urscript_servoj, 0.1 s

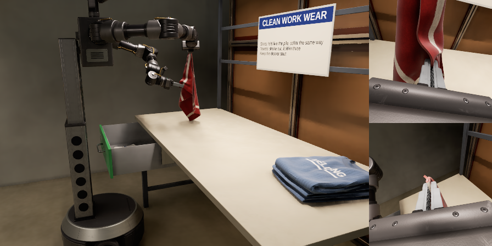R joints 91 36 -94 91 -18 20 -96, 644 -41 1324, 24 91 -34, 97 -25 0, 5. L joints 72 -2 -115 94 -20 -96 132, 576 -58 1099, 96 -4 -27, -5 -100 -4, 3. Torso joints 944. Base. Camera 4 -1963 1340, 29 93 -24, 95 -30 -1
servoj([1.5967, 0.6361, -1.6368, 1.5917, -0.3165, 0.3448, -1.6789]) # right
rq_move(244) # right
servoj([1.2606, -0.0423, -2.0115, 1.6420, -0.3522, -1.6692, 2.3088]) # left
rq_move(247) # left
set_torso([0.944])
set_base([0.000, 0.000, 0.0000])

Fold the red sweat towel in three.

servoj([1.5831, 0.6700, -1.6169, 1.7110, -0.3095, 0.1232, -1.6020]) # right
rq_move(255) # right
servoj([1.2537, -0.0308, -1.9942, 1.6766, -0.3601, -1.7001, 2.2855]) # left
rq_move(243) # left
set_base([0.000, 0.000, -0.0003])
